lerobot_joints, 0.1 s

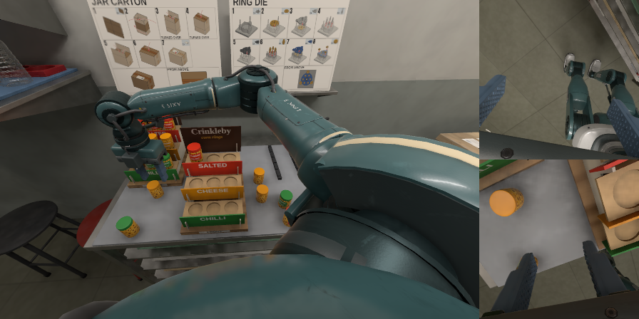R joints 96 26 -96 88 -85 87 112, 493 -91 194, 0 -1 -100, -76 -65 1, 51. L joints 3 125 26 122 -45 92 -139, 296 294 394, 0 0 -100, 0 -100 0, 110. Torso joints 466. Base. Head -43 42. Camera 90 -57 550, 54 -51 -68, -69 -73 0
{"right_j1.pos": 95.9, "right_j2.pos": 25.7, "right_j3.pos": -96.3, "right_j4.pos": 88.4, "right_j5.pos": -84.6, "right_j6.pos": 86.8, "right_j7.pos": 111.9, "right_grip.pos": 46, "left_j1.pos": 2.9, "left_j2.pos": 125.3, "left_j3.pos": 25.9, "left_j4.pos": 122.2, "left_j5.pos": -45.4, "left_j6.pos": 91.9, "left_j7.pos": -139.5, "left_grip.pos": 100, "t1.pos": 466.1, "forward.pos": 0.0, "left.pos": 0.0, "turn_left.pos": 0.0, "pan.pos": -43.4, "tilt.pos": 42.5}

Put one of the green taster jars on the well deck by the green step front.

{"right_j1.pos": 92.5, "right_j2.pos": 17.8, "right_j3.pos": -97.2, "right_j4.pos": 82.8, "right_j5.pos": -87.1, "right_j6.pos": 83.7, "right_j7.pos": 110.4, "right_grip.pos": 46, "left_j1.pos": 2.9, "left_j2.pos": 125.2, "left_j3.pos": 25.9, "left_j4.pos": 122.2, "left_j5.pos": -45.4, "left_j6.pos": 91.8, "left_j7.pos": -139.5, "left_grip.pos": 100, "t1.pos": 466.2, "forward.pos": 0.1, "left.pos": 0.0, "turn_left.pos": 0.0, "pan.pos": -43.4, "tilt.pos": 42.5}
